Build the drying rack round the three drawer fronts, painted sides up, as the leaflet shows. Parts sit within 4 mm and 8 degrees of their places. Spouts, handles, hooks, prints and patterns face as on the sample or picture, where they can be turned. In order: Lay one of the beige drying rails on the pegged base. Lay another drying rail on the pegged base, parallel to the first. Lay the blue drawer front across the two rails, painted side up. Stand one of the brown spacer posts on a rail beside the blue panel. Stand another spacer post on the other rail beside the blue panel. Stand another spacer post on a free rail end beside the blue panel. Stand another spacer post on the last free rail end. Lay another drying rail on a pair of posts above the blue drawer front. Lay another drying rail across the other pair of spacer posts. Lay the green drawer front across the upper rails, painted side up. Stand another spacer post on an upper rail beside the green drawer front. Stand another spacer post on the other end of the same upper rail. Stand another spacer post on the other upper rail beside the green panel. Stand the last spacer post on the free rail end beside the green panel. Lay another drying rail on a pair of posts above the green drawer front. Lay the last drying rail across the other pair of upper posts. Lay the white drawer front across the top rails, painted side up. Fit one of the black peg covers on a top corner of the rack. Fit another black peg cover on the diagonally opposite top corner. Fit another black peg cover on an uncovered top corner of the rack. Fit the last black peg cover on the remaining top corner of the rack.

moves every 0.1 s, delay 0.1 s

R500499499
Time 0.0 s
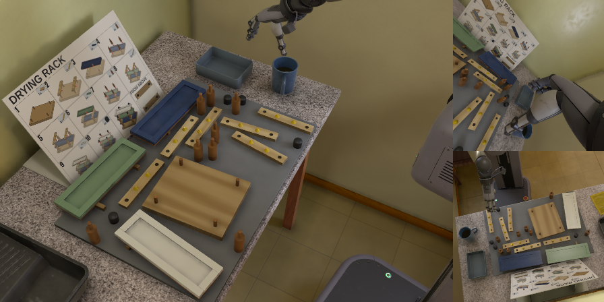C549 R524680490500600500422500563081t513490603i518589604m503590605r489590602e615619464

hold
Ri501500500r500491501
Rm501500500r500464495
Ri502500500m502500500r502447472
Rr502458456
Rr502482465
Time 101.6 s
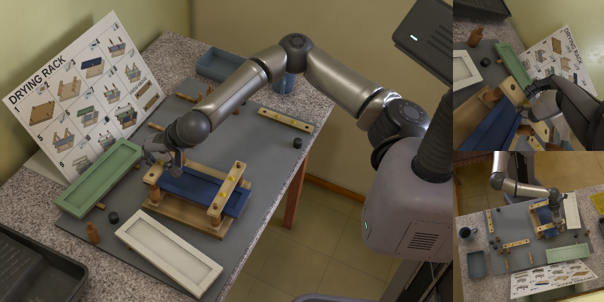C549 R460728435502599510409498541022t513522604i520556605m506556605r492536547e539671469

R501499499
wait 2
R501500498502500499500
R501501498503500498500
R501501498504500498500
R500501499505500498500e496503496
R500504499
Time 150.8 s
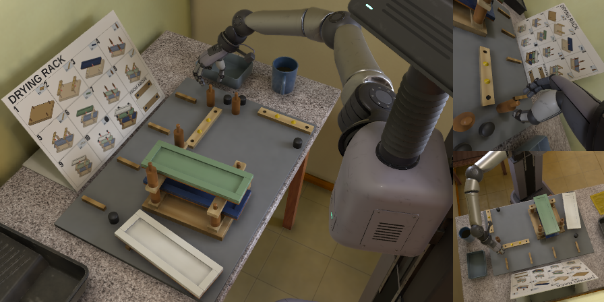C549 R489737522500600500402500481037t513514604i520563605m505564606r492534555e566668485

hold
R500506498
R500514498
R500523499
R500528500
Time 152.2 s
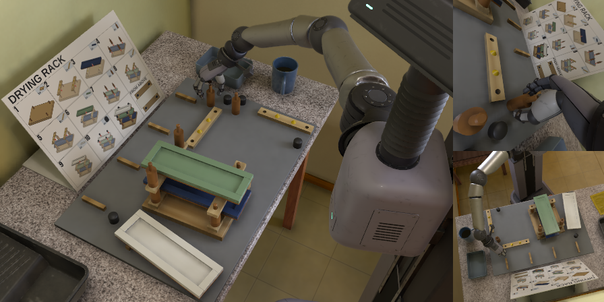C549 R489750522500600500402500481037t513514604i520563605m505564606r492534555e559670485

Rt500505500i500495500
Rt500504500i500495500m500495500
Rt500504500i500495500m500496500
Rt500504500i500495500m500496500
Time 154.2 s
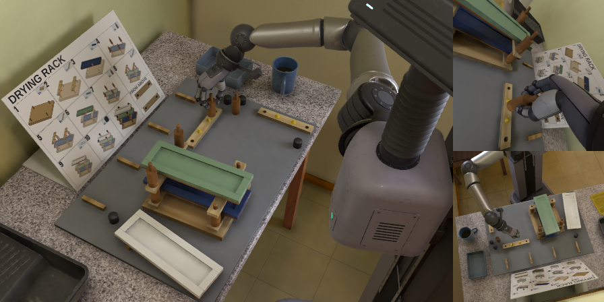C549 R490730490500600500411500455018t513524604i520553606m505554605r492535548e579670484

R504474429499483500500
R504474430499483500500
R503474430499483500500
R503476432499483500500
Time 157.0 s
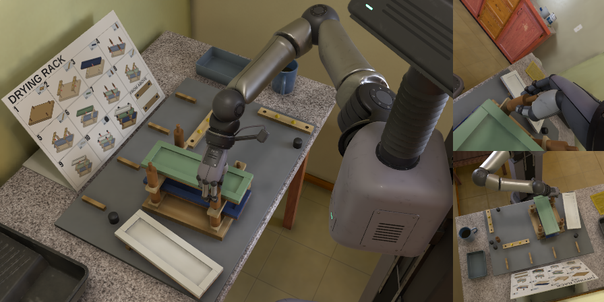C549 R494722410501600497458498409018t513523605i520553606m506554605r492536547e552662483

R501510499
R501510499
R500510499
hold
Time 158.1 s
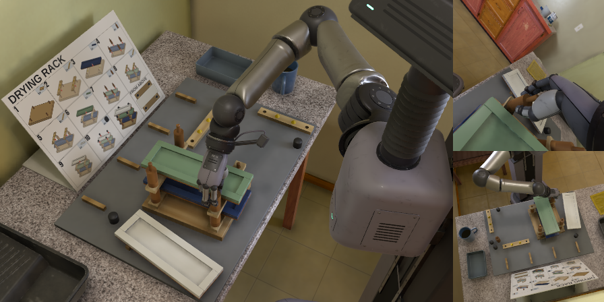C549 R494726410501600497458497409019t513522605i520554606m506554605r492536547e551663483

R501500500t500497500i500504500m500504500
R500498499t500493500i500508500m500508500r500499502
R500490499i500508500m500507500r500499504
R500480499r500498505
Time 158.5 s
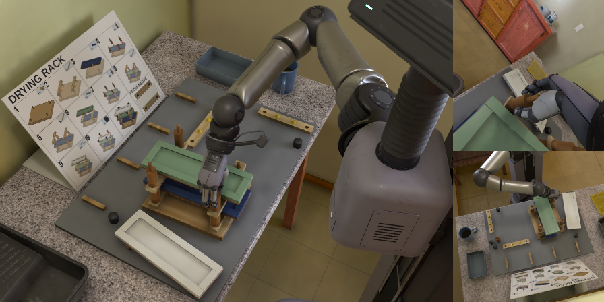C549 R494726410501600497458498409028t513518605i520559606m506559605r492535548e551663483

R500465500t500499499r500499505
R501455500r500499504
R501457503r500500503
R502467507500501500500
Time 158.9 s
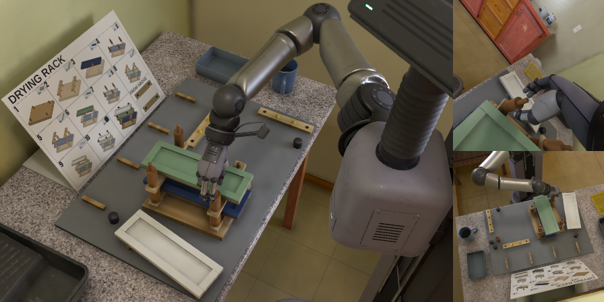C549 R494717410501600497458498409037t513515604i520564606m506564605r492534554e553661483

R503481517
R504491529500502500500
R505500540500503500500
R506506548500504500500
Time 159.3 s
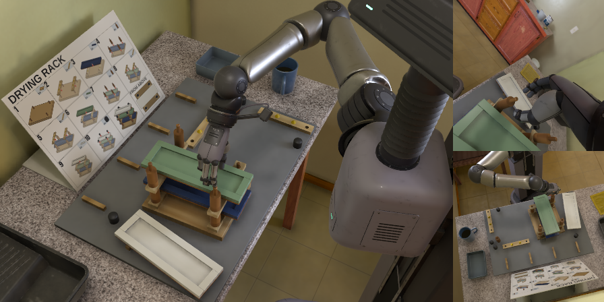C549 R495709415501600497457498410037t513515604i520564606m506564605r492534555e559661485

R508511556501504500500
R509514563501504500500
R510515567501504500500
R510516569501505500500e534514496
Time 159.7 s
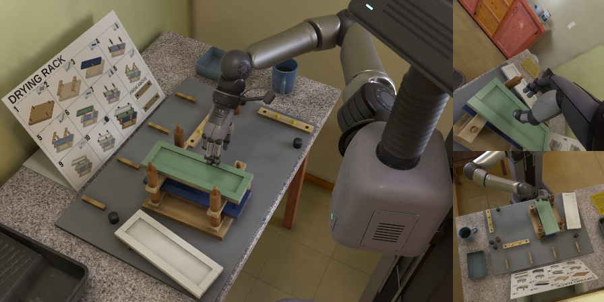C549 R497712432500600497454498411037t513515604i520564606m506564605r492534555e572667485

R510516570501505500500e529510495
R510516570502505500500e523505496
R509515570502505500500e517505496
R509515570502505500500
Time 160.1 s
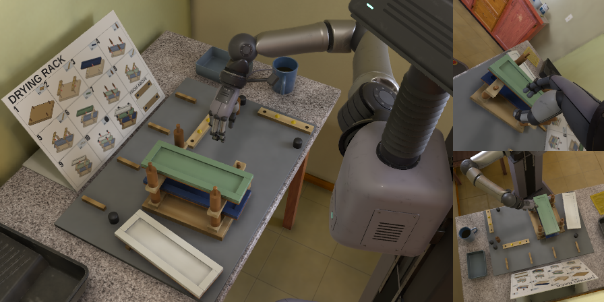C549 R500717455500600497449498414037t513515604i520564606m506564605r492534555e583671484

R509515570501505500500
R510516570501505499500
R510516570501505499500
R509516569501505500500
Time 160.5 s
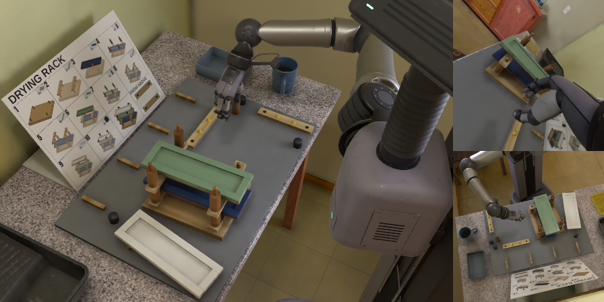C549 R503722478500600498444499417037t513515604i520564606m506564605r492534555e585672483

R509515569502505500500
R509515568502505500500
R508517560502504500500
R507520548501503500500
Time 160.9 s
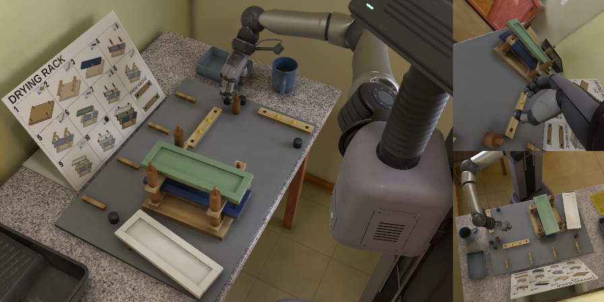C549 R506727500500600499440499420037t513515604i520564606m506564605r492534555e580670484

R504521530501502500500
R502521515
R501515505
hold
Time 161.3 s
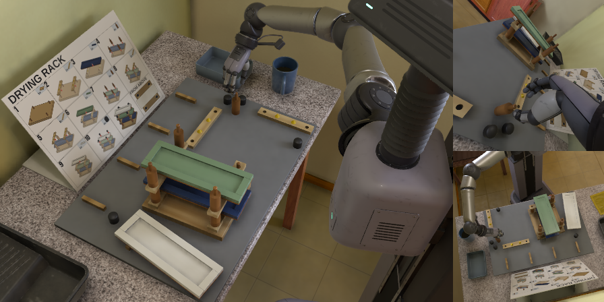C549 R508734513500600499438499422037t513515604i520564606m506564605r492534555e572669485

R500503500
hold
hold
hold
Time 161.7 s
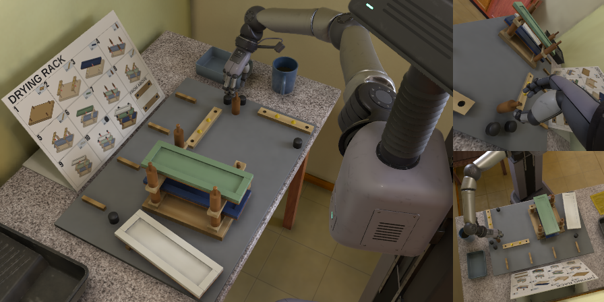C549 R508737513500600500438500422037t513515604i520564606m506564605r492534555e571669485

R500506499
R500514499
R500523499
R500528499
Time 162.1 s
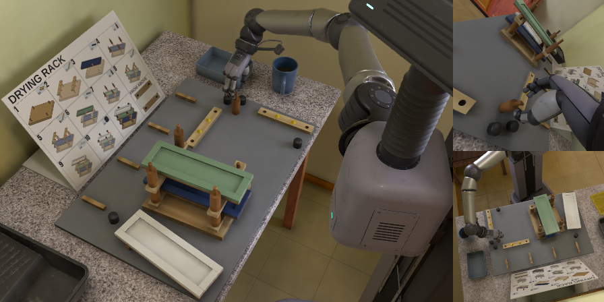C549 R508739513500600500438500422037t513515604i520564606m506564605r492534555e570669485

R500528499
R500524499
R500515499
R500508499
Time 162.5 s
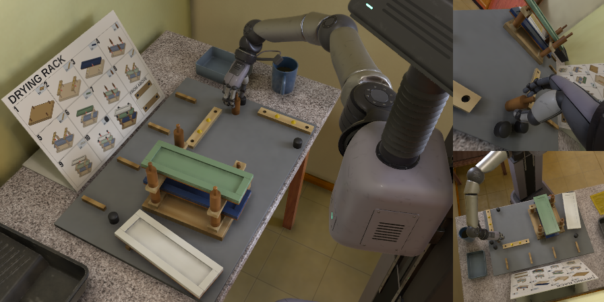C549 R508748513500600500438500422037t513515604i520564606m506564605r492534555e564670485

hold
R500500499
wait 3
Rt500503500i500494499m500496500
Rt500504500i500493499m500495500
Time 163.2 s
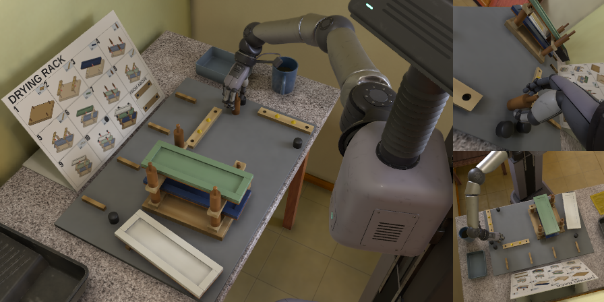C549 R508750513500600500438500422037t513515604i520564606m506564605r492534555e563670485

Rt500504501i500494500m500495500
Rt500503501i500495500m500495500
Rt500503500i500495500m500495500
Rt500505500i500495500m500495500
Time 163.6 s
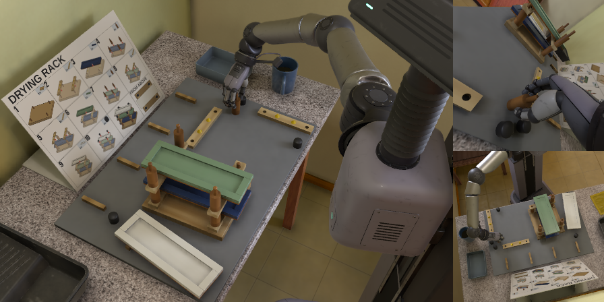C549 R508749513500600500438500422026t513518605i520557605m506558605r492534555e563670485

Rt500505500i500495500m500495500
Rt500501500i500499500m500499500
Rt500509497i499496498m499496498r500500499
Rt501519494i498492497m499492496r500500497
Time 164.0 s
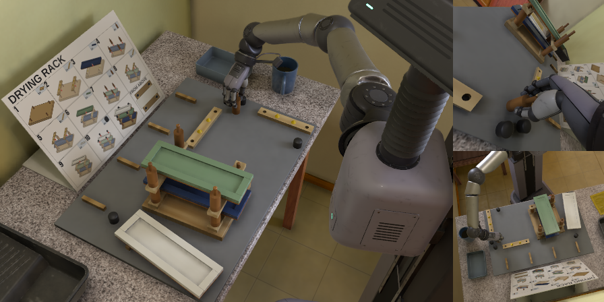C549 R508749513500600500438500422021t513520605i520553606m506554606r492534555e563670485

R500498499t502525491i498489496m499489495
R500492498t502523492r500500498
R500483496i498488496m500489495r500500498
R500474486500499500500r500500498
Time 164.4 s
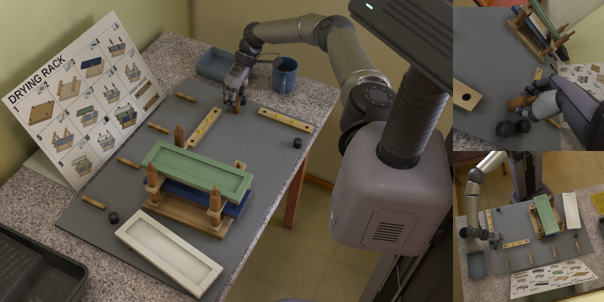C549 R508749513500600500438500422018t513523604i520553605m504553605r492534553e563670485

R501468473500498500500r500500498
R500468457500496500500
R500470446500495501500r500500498
R500472439500494501500
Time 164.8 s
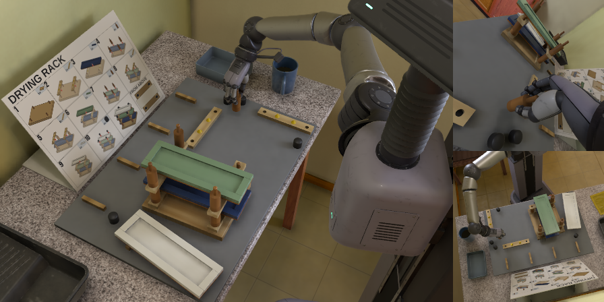C549 R508741507500600500439500421018t513523604i520553605m505553605r492534550e574670485

R500474436500494501500
R500475435499494500500r500501498
R500475434499493500500
R500475434499493500500e515500496
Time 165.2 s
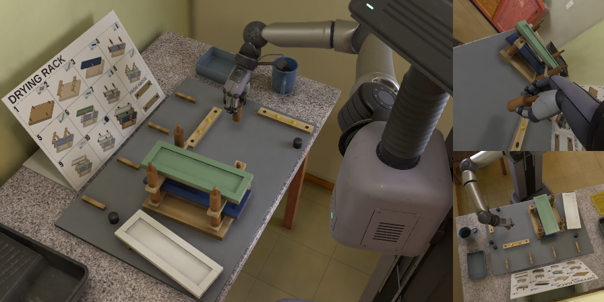C549 R508732487499600500444499417018t513523604i520553605m505553605r492534548e586673483

R500475434499493500500
R501476434499494500500r500501500
R500476435499494501500
R501477436499494500500
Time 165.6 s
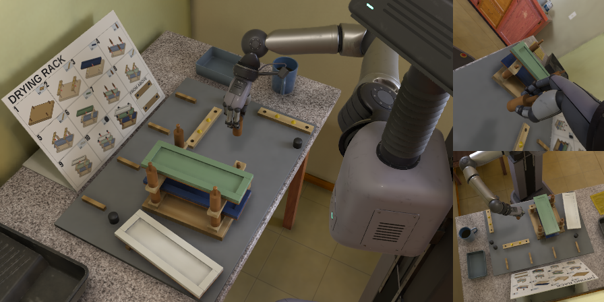C549 R508724466499600499451499413018t513523604i520553605m505553605r492535547e590673482

R500478439499494500500
R500485449499495500500
R500493461499496500500
R500503476
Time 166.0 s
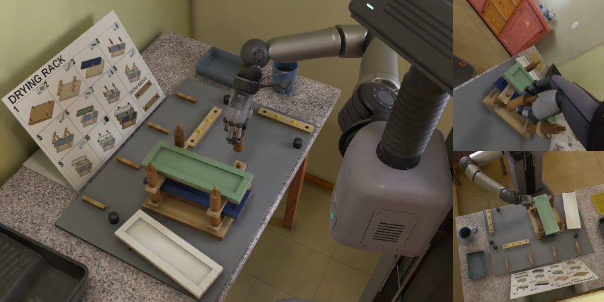C549 R508718447499600499456499410018t513523604i520553605m505553605r492536547e588672482

R500510487
R500510495
hold
R500503499
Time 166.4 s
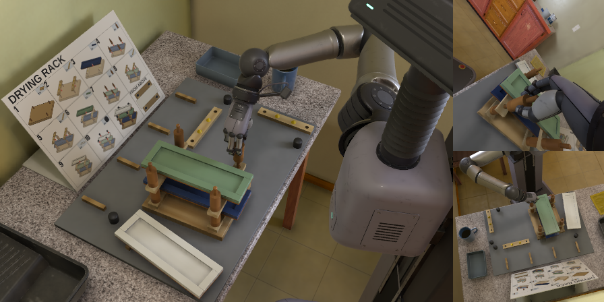C549 R508719441499600498458498409018t513523604i520553605m505553605r492536547e586672483

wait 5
R499499499
hold
hold
R499501498
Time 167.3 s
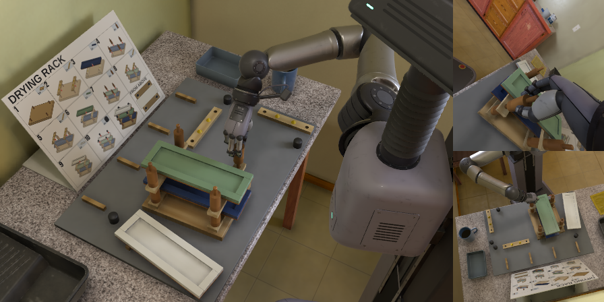C549 R508720441499600498458498409018t513523604i520553605m505553605r492536547e586672483

R499503498
R499505498
R500507499
R500509499
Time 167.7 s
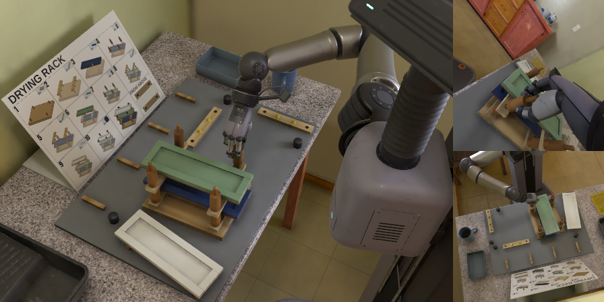C549 R508721440499600498458498409018t513523604i520553605m505553605r492536547e586671483

R500510499
R500510498
R500510499
R500510499
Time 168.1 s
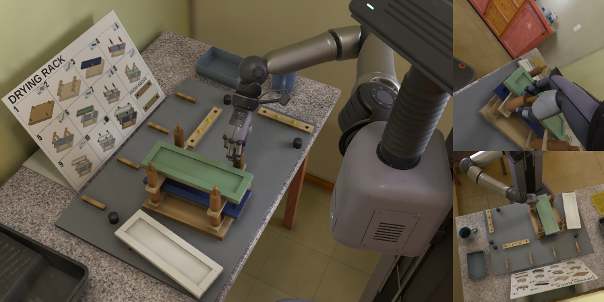C549 R508724440499600498458498409018t513523604i520553605m505553605r492536547e585671483

R499509499t501522493i498487496
hold
hold
hold
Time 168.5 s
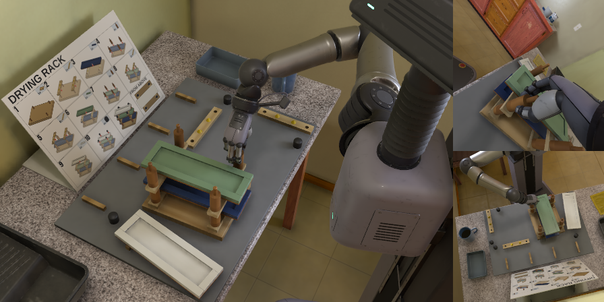C549 R508726440499600498458498409018t513522604i520552605m505553605r492536547e585671483

Rt501518495i499491497m500492497
R499502500t500506499i500497499m500497499
Rt500499500i500501500m500501500
R499501500t500498500i499503500m500502500
Rt500497500i499504500m500504500
R500498499t500497500i500504500m500504500
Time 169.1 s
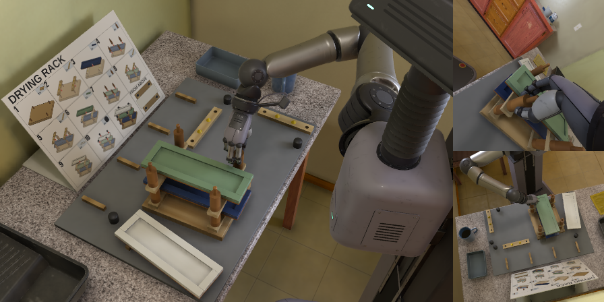C549 R508726440499600498458498409022t512520604i520554605m505554605r492536547e585671483

R500491499t500494500i500509500m500508500r500499504
R500480499t500496500r500498505
R500466499r500498505
R501455500r500499504
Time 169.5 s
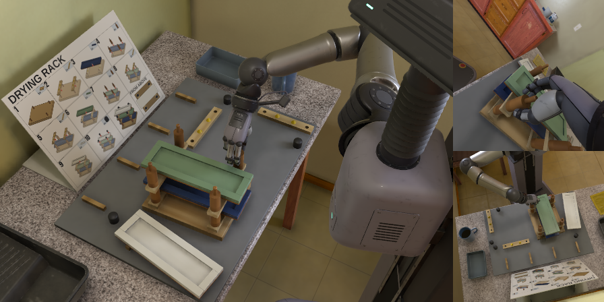C549 R508724440499600498458498409035t512515604i520562605m505562605r492534550e585671483

R502457502m500501501r500500503
R505468506
R509482515
R514492524r500500501
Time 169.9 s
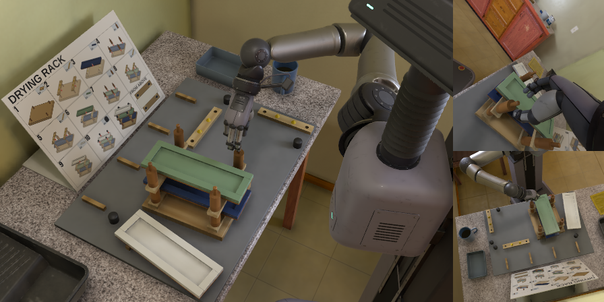C549 R508711441499600498458498409037t512514604i520564605m505564605r492534555e587672483

R517502529
R519511532500501499500
R522521538501501499500
R526528545
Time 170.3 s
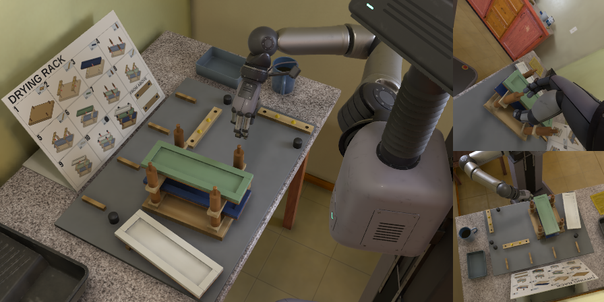C549 R513710450499600498458498409037t512514604i520564605m505564606r492534556e593675480

R530533551501501500500
R532535554501502500500
R532536554
R532536554501502499500
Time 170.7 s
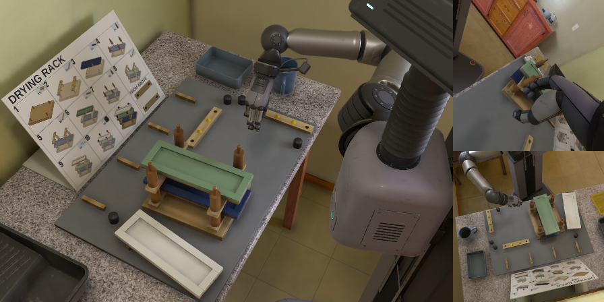C549 R522720465499600498456498410037t512514604i520564605m505564606r492534556e602678476

R532536554
R532536555502502499500
R532536555
R531536554
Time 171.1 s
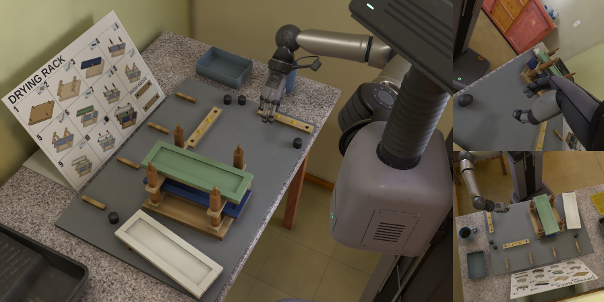C549 R533732483500600499455499411037t512514604i520564605m505564606r492534556e606679474

R528536548501501500500
R523536540501501500500
R515532526
R508527514
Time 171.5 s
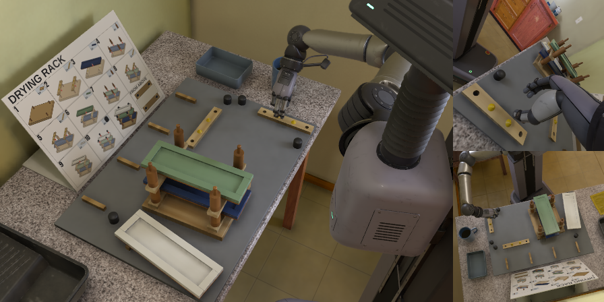C549 R542744499500600499453499411037t512514604i520564605m505564606r492534556e603679475

R503518505
hold
hold
hold
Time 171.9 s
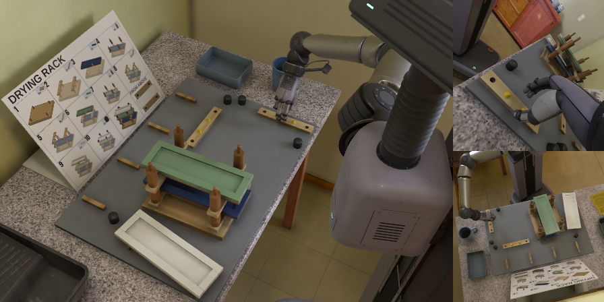C549 R544751503500600500453500412037t512514604i520564605m505564606r492534556e600680477

hold
R499505499
R500511499
R500516499
